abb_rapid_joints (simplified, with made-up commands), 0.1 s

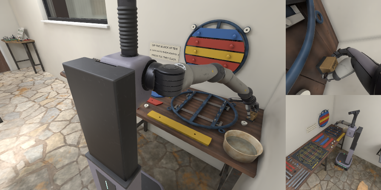R joints 88 19 -32 40 30 -13 -22, 599 -512 36, -13 -36 -92, 94 -34 0, 57, tips 12 5 104, 20 74 105, 6 74 105, -8 34 58. Torso joints 832. Base. Camera -354 -345 594, 70 49 -51, 57 -82 0
MoveAbsJ [88.1,19.0,-31.7,39.6,30.0,-13.4,-22.2], v10, fine, tool0;
g_MoveTo 57.0;
Set_thumb [12.1,4.6,104.1];
Set_index [19.6,74.0,104.9];
Set_middle [5.6,74.3,105.4];
Set_ring [-8.4,33.5,57.6];
Set_torso [831.5];
Set_base [0.0,0.0,0.0];

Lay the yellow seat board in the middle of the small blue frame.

MoveAbsJ [96.8,18.1,-31.4,47.9,28.4,-13.1,-25.3], v400, fine, tool0;
g_MoveTo 56.3;
Set_thumb [12.1,5.2,104.1];
Set_index [19.6,74.6,104.8];
Set_middle [5.6,73.3,105.3];
Set_ring [-8.4,33.8,55.4];
Set_base [-0.1,-0.2,0.0];
